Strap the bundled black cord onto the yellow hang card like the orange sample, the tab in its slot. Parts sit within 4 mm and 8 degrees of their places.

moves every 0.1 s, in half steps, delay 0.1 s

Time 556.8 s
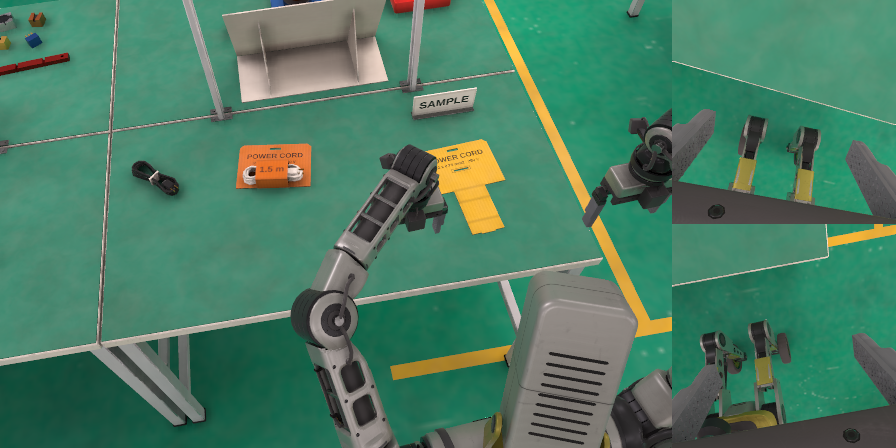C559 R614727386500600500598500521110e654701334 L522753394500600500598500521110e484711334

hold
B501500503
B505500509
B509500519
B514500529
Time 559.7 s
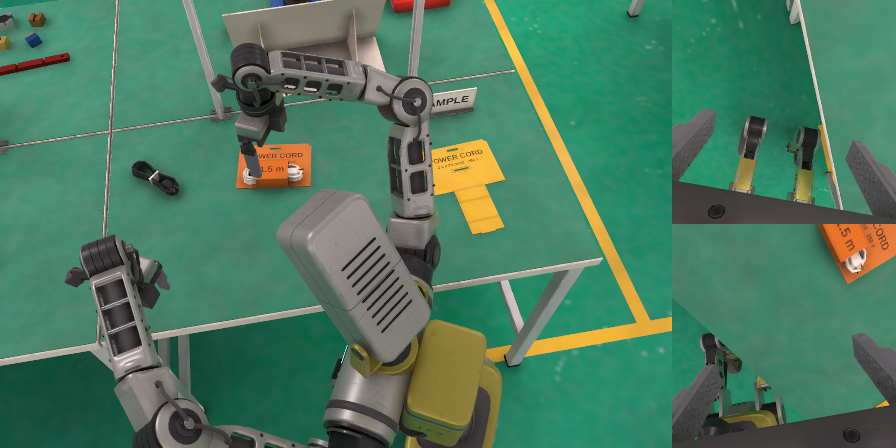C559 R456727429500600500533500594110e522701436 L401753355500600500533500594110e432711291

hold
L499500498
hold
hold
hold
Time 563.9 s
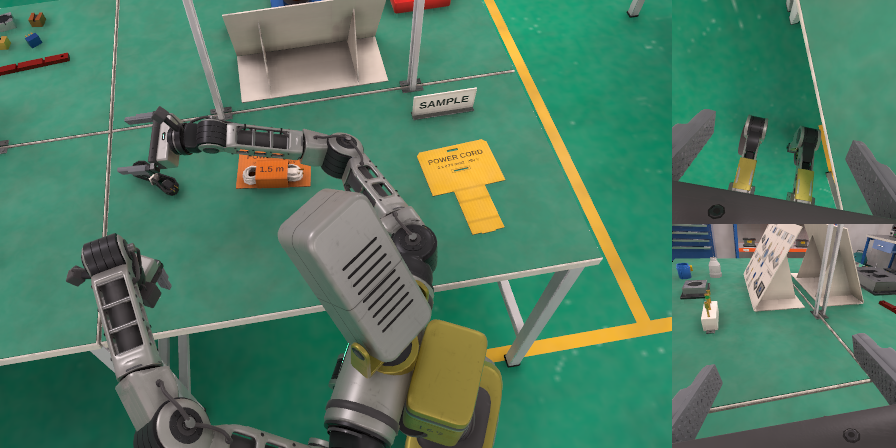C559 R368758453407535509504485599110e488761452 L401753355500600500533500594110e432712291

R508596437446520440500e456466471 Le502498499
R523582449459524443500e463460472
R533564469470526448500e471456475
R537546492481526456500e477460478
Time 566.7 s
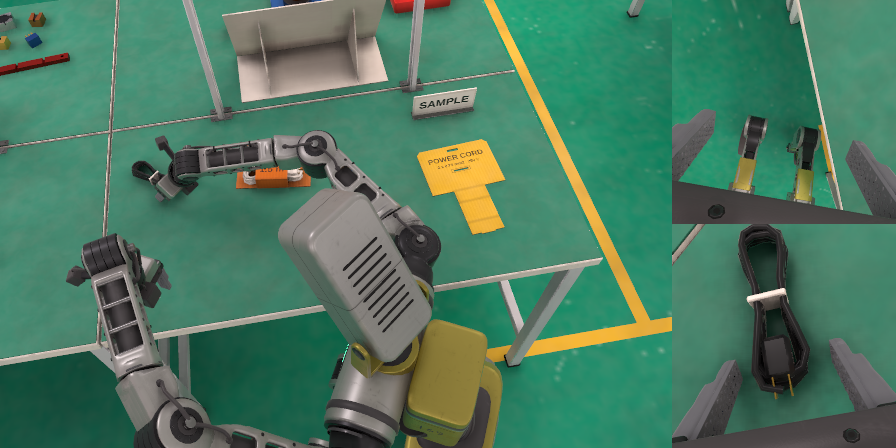C559 R381802464453582533558500581074e479750445 L401753355500600500533500594110e432711291

R501494497500498500460 L574520547503488523500
R499460489500490500460 L590522555503486528500
R495428473500476500490 L587526554504484525500
R490426438501448502490 L584532553506486524500e547466538
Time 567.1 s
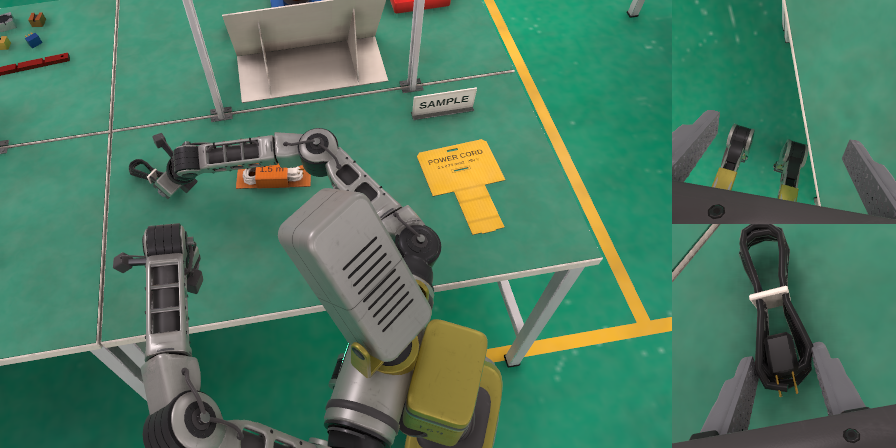C559 R381794461451582529551500586046e480747445 L419758366481598501522503597104e439704294

R490444408500422500490 L584536553506486524500
R496460394500410500500 L582538552506486524500
R504470392500408500500e505504504 L581540550506488524500
R513478391501406502500e497506499 L581542550508488523500
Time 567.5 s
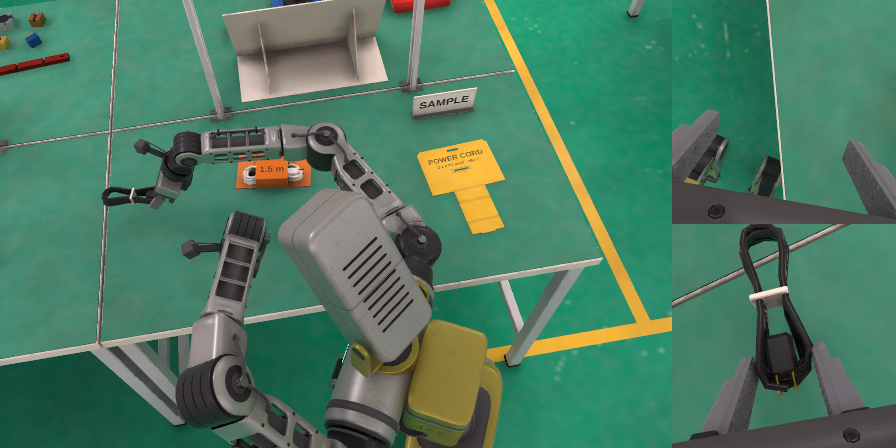C559 R380784439444582493489500599046e483747447 L437767378463593502512503599104e452698307

R525482392501406502500e488512495 L573542545507488521500
R535490398500408500500e483516489 L546526528505492513500e536504542
R542494403499408498500e476514483 L516508510e505504513
R548502414499410498500e475514479
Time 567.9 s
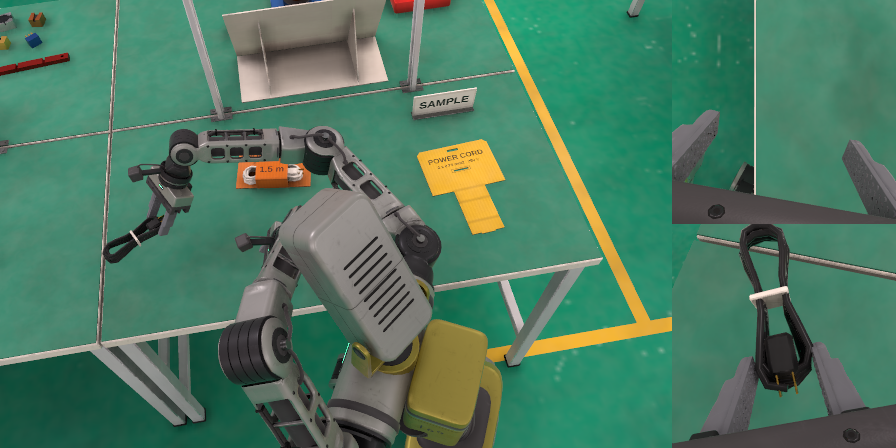C559 R387781416461582458426500568046e479750445 L448772384453588503506500600104e461698316

R553506425498414501500e471512479
R554512435498418501500e472514476
R549514447500428500500e471508475
R530512471500456500500
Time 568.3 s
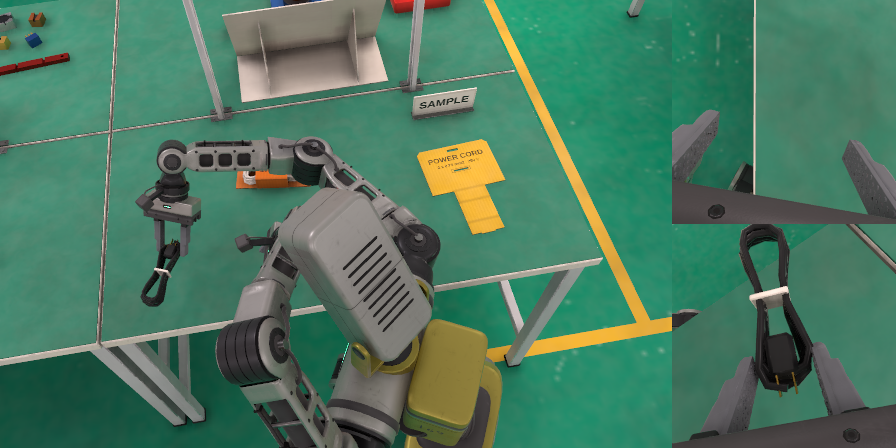C559 R399783402493582443401500512046e473752440 L448772384453588503506500600104e461698316

R511502490500486500500
hold
hold
B499500499
B495500492
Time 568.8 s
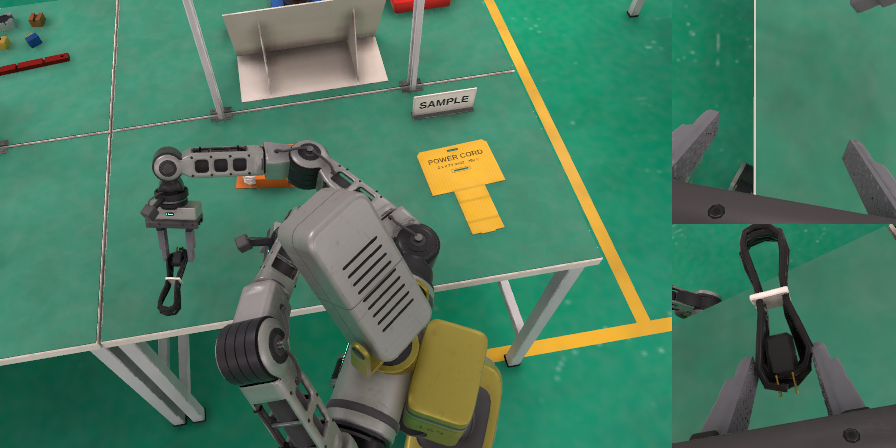C559 R400784401496582443400500506046e473752439 L448772384453588503506500600104e461698316

B486500480
R502498504 B476501465
B468501452
R503498501 L503498501 B461502442
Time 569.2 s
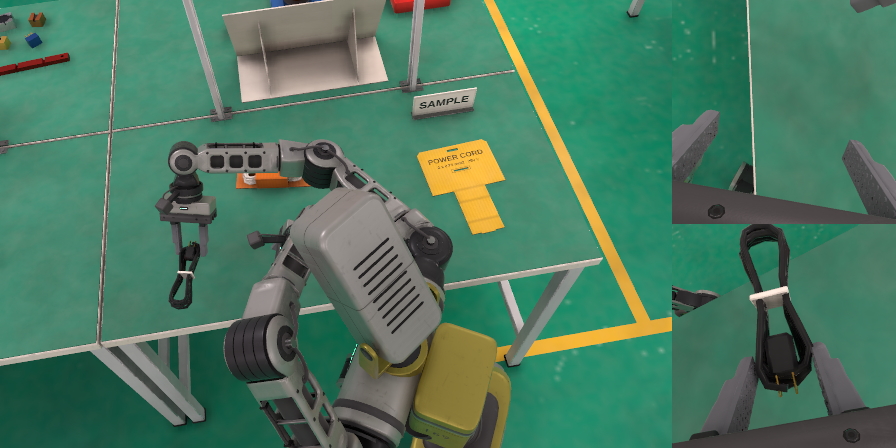C559 R413784407492582443401500514046e492752440 L459772387454588507514500599104e468698319

R503500501 B456503435
B453503430
B453503429
B454503431
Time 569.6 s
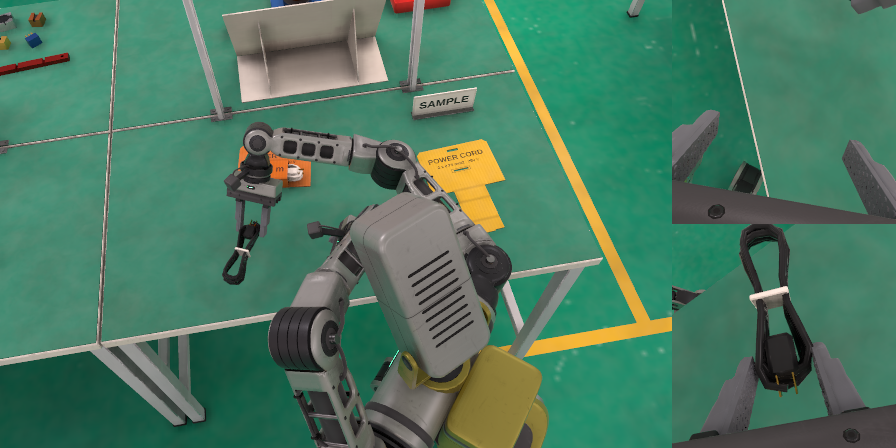C559 R449784419480582446406500534046e535752435 L490772390456588516534500594104e485698321

L500500500 B457503436
B463502444
B470502454
B478501467
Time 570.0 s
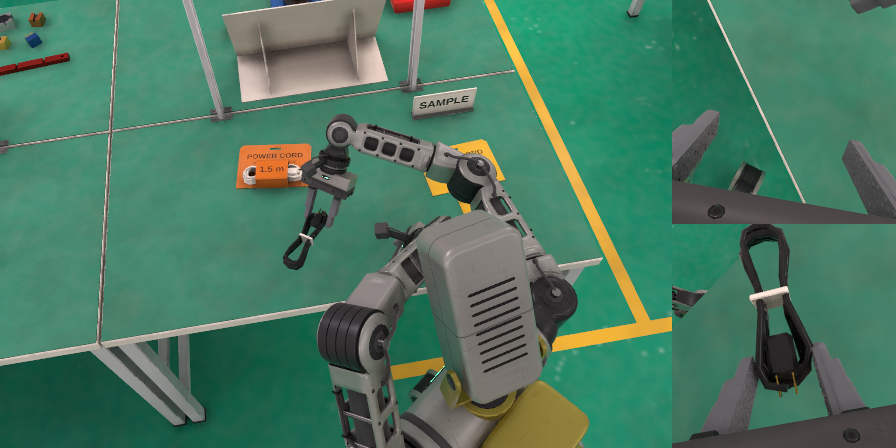C559 R483784423470582451414499551046e568752424 L518772387459588524551500586104e500698320

R497500499 L497502499 B488500481
B497500492
R496502500 B503500491
L497500499 B507500481
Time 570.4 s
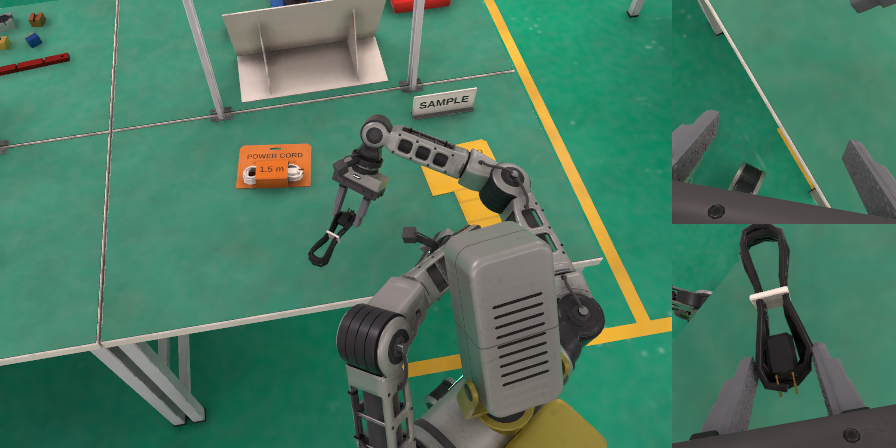C559 R492784424468582453417500556046e574752421 L525772385461588526555500583104e502698321

R503498501 B510499468
L501500502 B513499457
R501498502498500501500 B515499447
R501500502 B517499439
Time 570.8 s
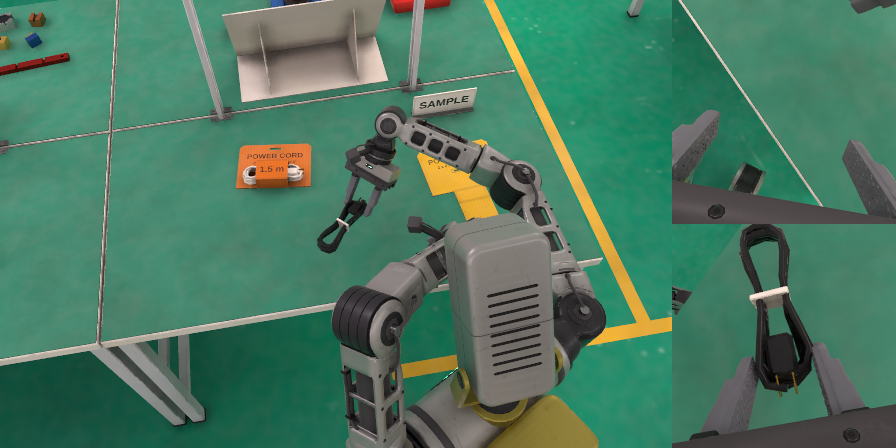C559 R502784434463582456423500564046e586752423 L531772393464588530564500577104e501698332

B520499433
B522499429
B522499425
L502500499 B522498424
